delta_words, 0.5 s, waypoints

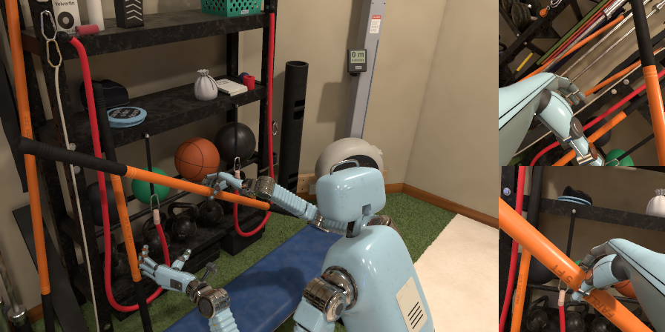R -136 868 1386, -60 79 -12, -59 -34 73, 31, tips 16 68 127, 24 116 128, 6 115 128, -11 115 123, -27 111 106. L -237 850 1005, -1 0 100, 100 5 1, 108, tips 16 -23 127, 25 -155 128, 7 -156 127, -12 -156 123, -28 -156 103. Camera 1660, 1 47 88, 100 -3 0

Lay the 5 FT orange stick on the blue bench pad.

R right 60 down 78 near 26 tipaway 12 tipright 11 close 14t501520495i499482496m500488496r500496499l500501500 L right 0 cw 1 close 1t500500500i500501500m500500500r500499499l500500500
